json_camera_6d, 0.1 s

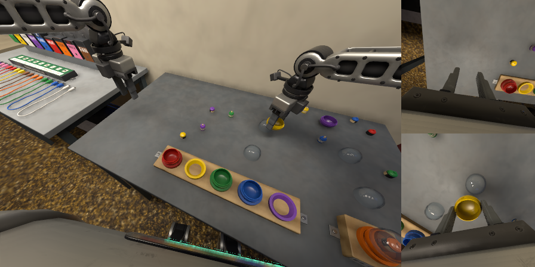R 273 -41 485, 0 63 77, 82 -44 36, 57. L -250 -141 466, 0 64 77, 89 36 -29, 40. Base. Head 10 51. Camera 429, 0 -63 -77
{"right": {"position": [0.273, -0.041, 0.485], "rotation": [-0.571, -0.635, 0.521, 0.821, -0.444, 0.358], "gripper": 0.057}, "left": {"position": [-0.250, -0.141, 0.466], "rotation": [0.461, -0.684, 0.566, 0.887, 0.358, -0.290], "gripper": 0.040}, "base": [0.000, 0.000, 0.000], "head": [0.176, 0.885]}

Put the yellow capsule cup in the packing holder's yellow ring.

{"right": {"position": [0.225, -0.022, 0.469], "rotation": [-0.571, -0.634, 0.521, 0.821, -0.442, 0.362], "gripper": 0.054}, "left": {"position": [-0.250, -0.140, 0.467], "rotation": [0.461, -0.684, 0.565, 0.887, 0.358, -0.290], "gripper": 0.040}, "base": [0.000, 0.000, 0.000], "head": [0.173, 0.883]}
